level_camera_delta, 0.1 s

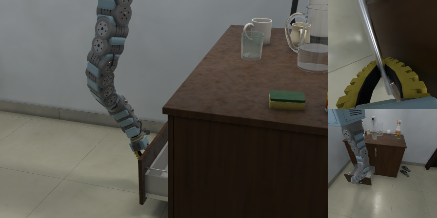R -86 1168 1958, 39 91 -13, 86 -41 -29, 0. Base. Camera 1233, 0 41 91, 100 1 0

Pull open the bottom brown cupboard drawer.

R441501520500500500500 B500500500
